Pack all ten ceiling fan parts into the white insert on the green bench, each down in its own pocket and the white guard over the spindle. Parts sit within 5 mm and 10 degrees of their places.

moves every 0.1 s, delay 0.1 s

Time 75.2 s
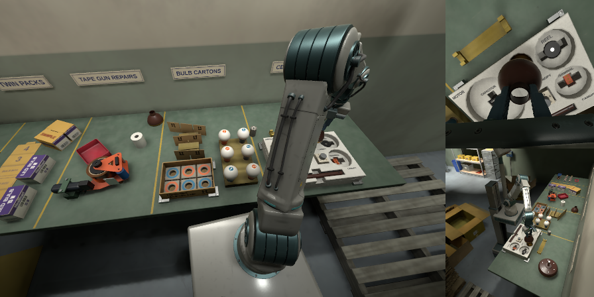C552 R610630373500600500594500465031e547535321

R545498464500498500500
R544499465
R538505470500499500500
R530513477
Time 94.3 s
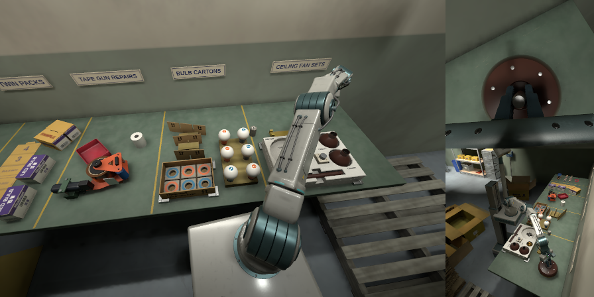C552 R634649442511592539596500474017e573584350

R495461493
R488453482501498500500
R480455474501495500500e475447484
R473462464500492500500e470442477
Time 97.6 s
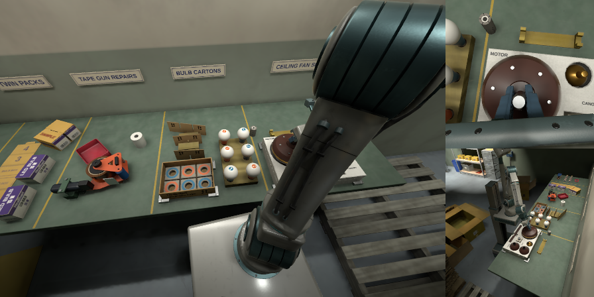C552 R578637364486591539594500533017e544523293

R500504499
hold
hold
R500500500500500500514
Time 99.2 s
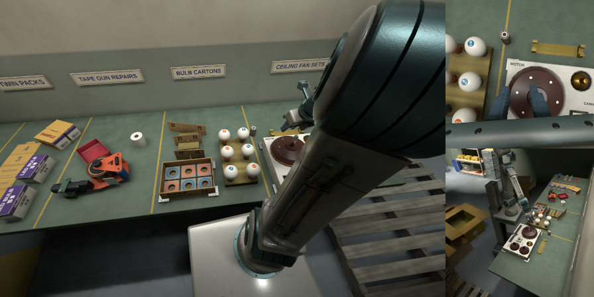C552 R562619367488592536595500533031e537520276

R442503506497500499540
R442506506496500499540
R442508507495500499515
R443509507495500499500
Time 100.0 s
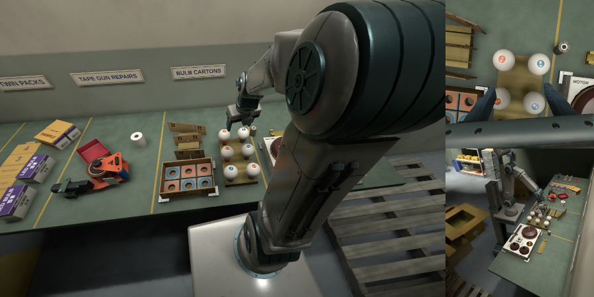C552 R514624372492596526594500533076e532520283

R443508507496500499500
R443507507495500499500
R443508507495500499500
R442508507496500499500
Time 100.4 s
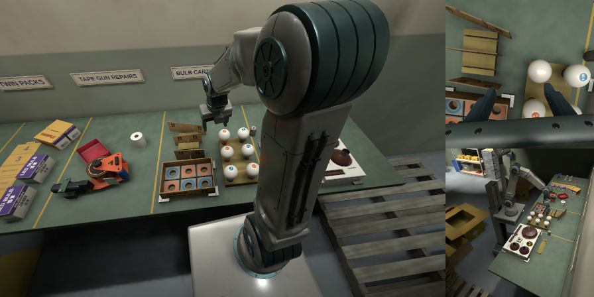C552 R490628375494598519594500533076e525523295

R442507506496500499500
R443507506496500499500e470514527
R443508507496500499500
R442508507496500499500
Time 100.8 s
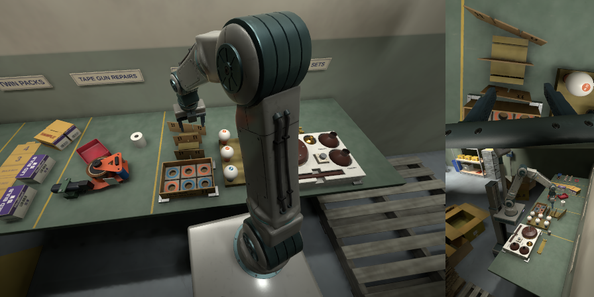C552 R466631377496599513594500533076e513529306

R443507507496500499500
R443507507496500499500
R443507507496500499500
R442508507496500499500
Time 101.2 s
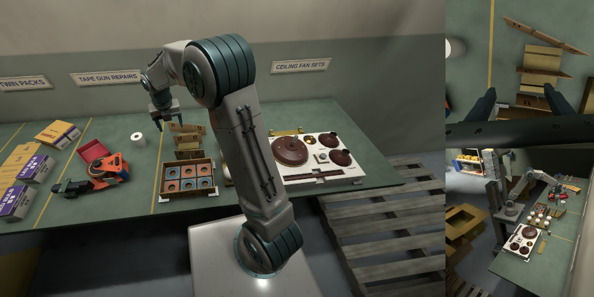C552 R442634380498600507595500533076e499539317

R443508507496500499500
R443508507496500499500
R442507507497500500500
R443508507498499500500
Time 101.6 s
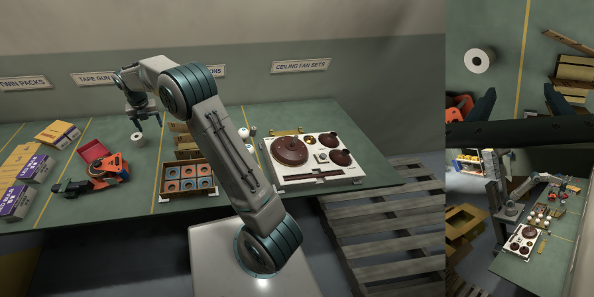C552 R418638382500600501595500532076e483556325

R450513507
R460519506499500500500
R476522504
R488522502
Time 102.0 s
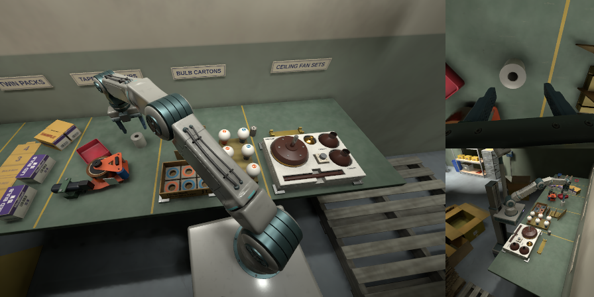C552 R403644384501600499594499533076e471573328

R497513501
R499505501
hold
hold
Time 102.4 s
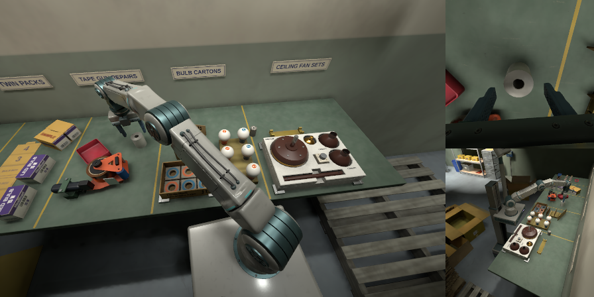C552 R401649385500600500595500533076e469579329

R499507501500500500497
R499516501500500500496
R499525501500500500497
R499526501
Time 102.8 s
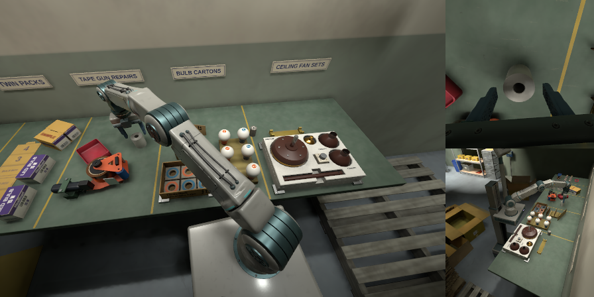C552 R400654385500600500594500533070e468581330

R500521501500500500497
R500514500
R500507500501500501497
R500504500
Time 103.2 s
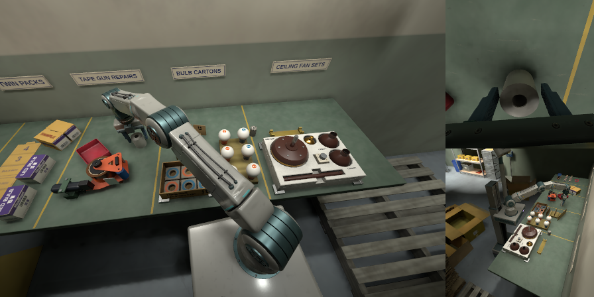C552 R400661385500600500594500533064e467584331

R500501500500500500497
hold
R500499500500500500497
R500499500
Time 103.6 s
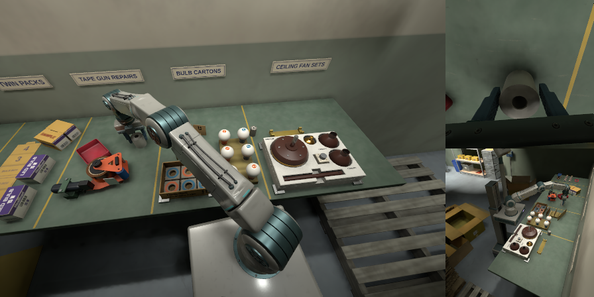C552 R400662385500600500594500533058e467584331

R500500500500500500497
hold
R500500500500500500497
hold
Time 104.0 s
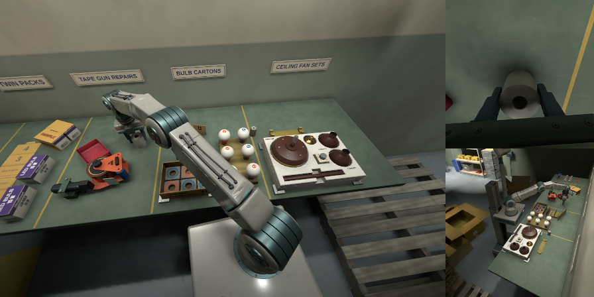C552 R400662385500600500595500533053e467584331

R501498500
R501490500
R502479500
R507465499
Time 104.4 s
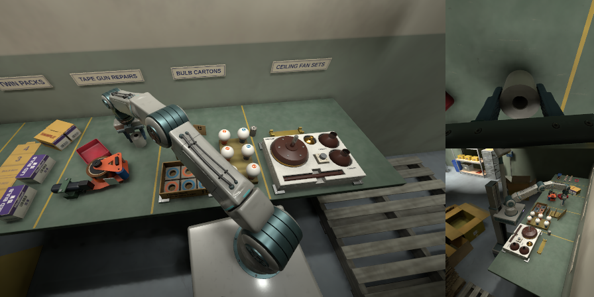C552 R400659385500600500595500533053e468583330

R515456498
R528454496
R539458495500501500500
R548466494500502500500
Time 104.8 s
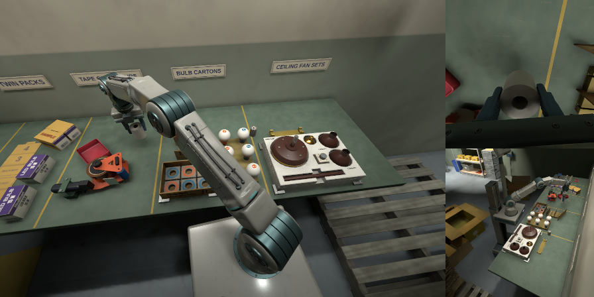C552 R411640384500600501595500532053e477564327

R552472493499502500500
R555478492499502499500
R556482492500503499500
R557486492500503500500
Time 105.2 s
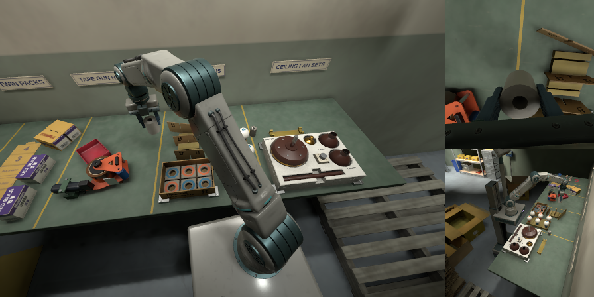C552 R433630381500600500596500529053e492546321

R558488493500503500500
R559491493500503499500
R558492492499503499500
R558493492499503500500
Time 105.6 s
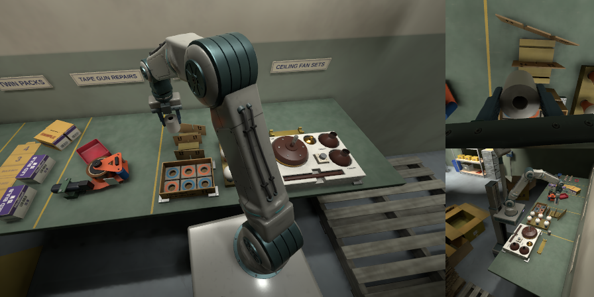C552 R457626378500600500597500525053e507534313

R558493493500503500500
R558493492500503500500
R558493492500503499500
R559493493500503499500
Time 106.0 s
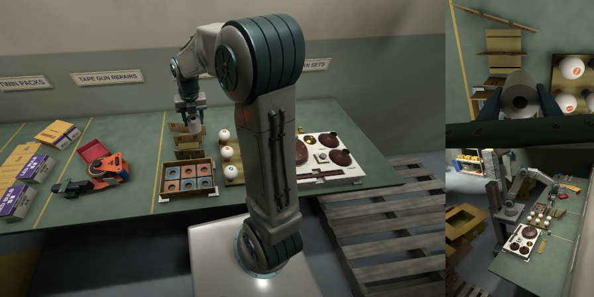C552 R481623375499600500598500521053e518527304

R558493493
R558493493499503500500
R558493492499503500500
R558493493500503500500
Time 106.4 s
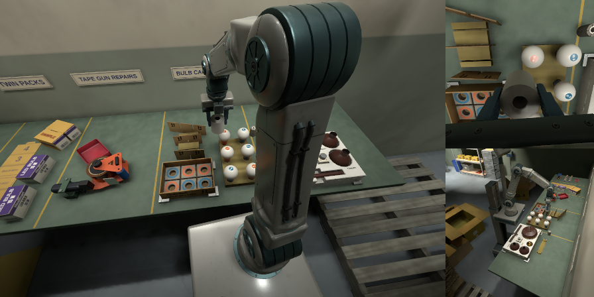C552 R502621373499600500598501517053e525524297

R558493493500503499500
R558493493500503499500
R558493492500503500500
R558493492500503500500
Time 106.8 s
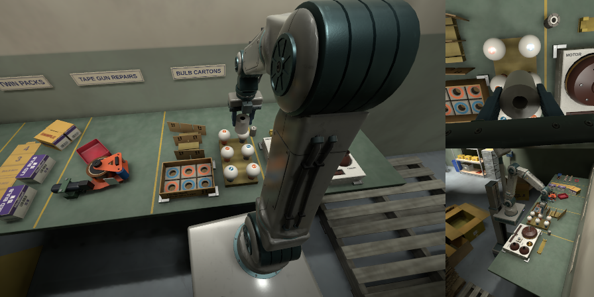C552 R529617369499600500599501513053e532521289

R558493492500503499500
R558493493500503499500
R558493493
R559493493500502500500
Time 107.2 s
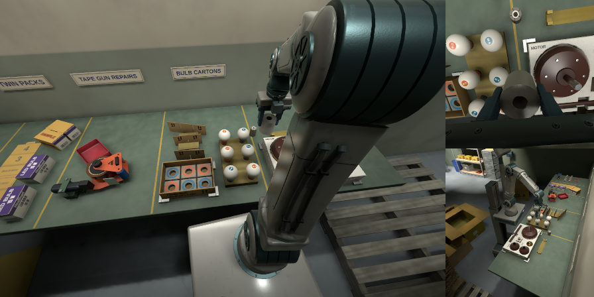C552 R553614366500600500600500509053e536521286

R557494493
R551495494
R543499495
R529507497
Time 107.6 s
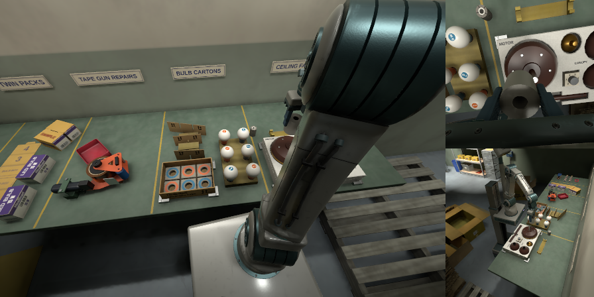C552 R574613364499600500600501508053e539521289

R516514498
R506511499
hold
R500500500500501500500
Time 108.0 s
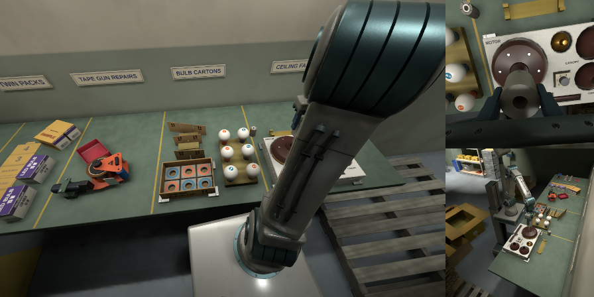C552 R579617363500600500600500508053e540522291

hold
hold
R499506499
R498512499
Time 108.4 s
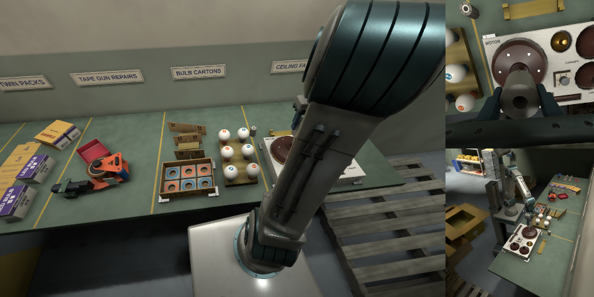C552 R579617363500600500600500507053e540522292

R498516500
R499515500
R500515500
R500516500
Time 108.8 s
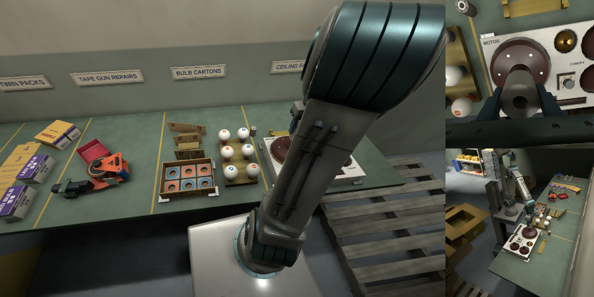C552 R578624363500600500600500507053e541523294

R500516500
R500515500
R500515500
R500515500
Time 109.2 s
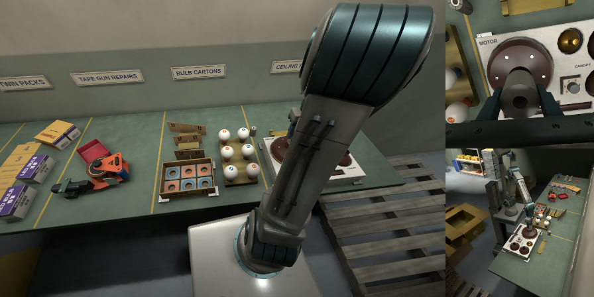C552 R578630363500600500600500507053e542524298

R500515500
R500513500
R500508500
R500503500
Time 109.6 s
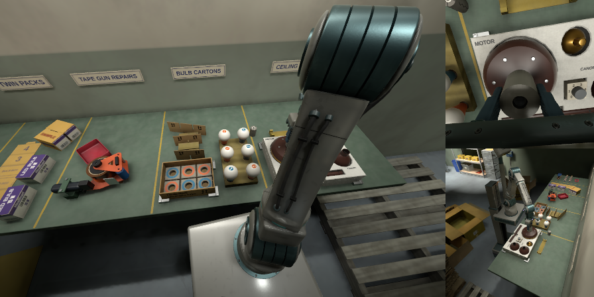C552 R578635363500600500600500507053e542525300

hold
hold
R500501499500500500515
hold
R500500500
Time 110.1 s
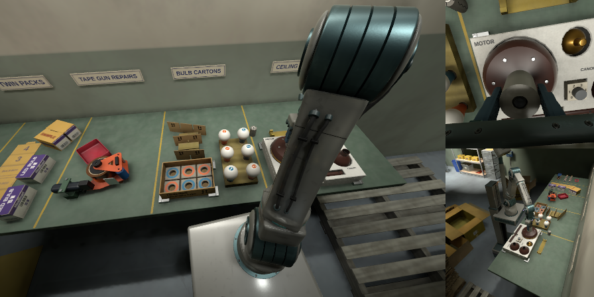C552 R578636363500600500600500507068e542525300

hold
R500494500500500500540
R500486500500500500540
R500472500500500500512
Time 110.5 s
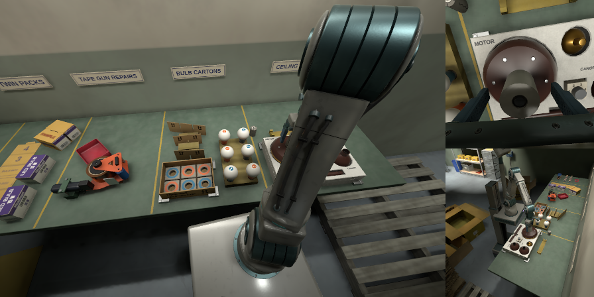C552 R578633362500600500600500507108e542524299

R500458500
R500449500
R500447500
R500454500
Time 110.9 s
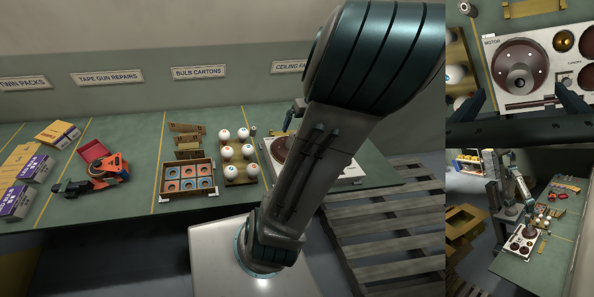C552 R578614363500600501600500507110e540522290

R500467500
R500481500
R499492500
hold
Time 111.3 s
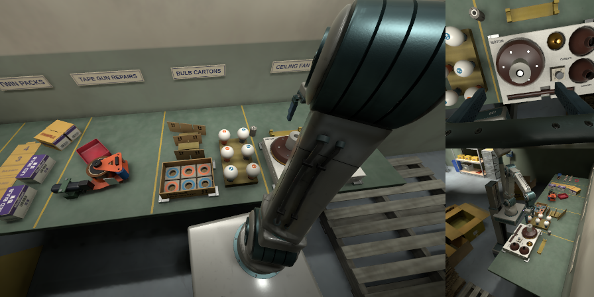C552 R578604363500600500600500507110e539521287

hold
hold
hold
hold
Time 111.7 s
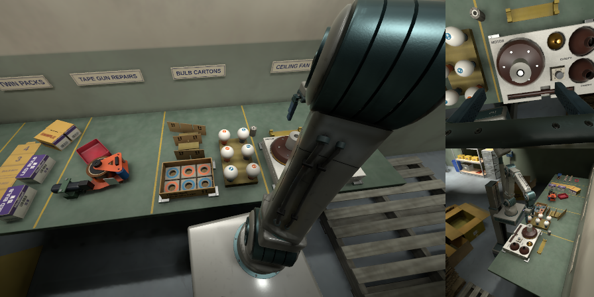C552 R578604363500600500600500507110e539521287

hold
hold
hold
hold
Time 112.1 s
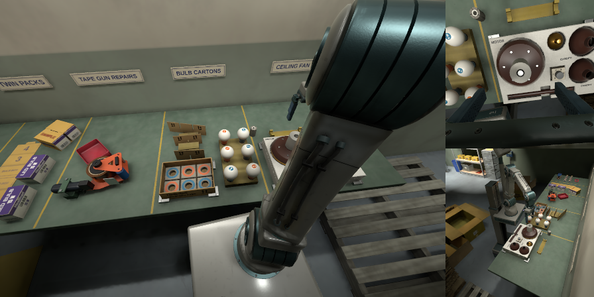C552 R578604363500600500600500507110e539521287

done
